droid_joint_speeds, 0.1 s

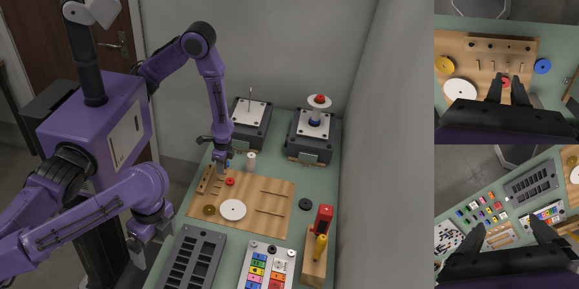R joints 159 79 48 123 64 134 -170, 369 -330 374, 0 0 -100, 29 96 0, 94. L joints 138 -3 0 129 15 -10 -14, 369 239 71, 0 0 -100, 11 99 0, 22. Torso joints 780. Base. Camera 628 -732 1092, -21 72 -66, 96 29 1

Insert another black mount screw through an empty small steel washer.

[0.04, 0.02, 0.02, 0.06, -0.01, 0.05, 0.02, 0.00, 0.03, 0.04, -0.01, 0.06, -0.03, 0.05, -0.04, 0.76, 0.000, -0.038, 0.000, 0.15]
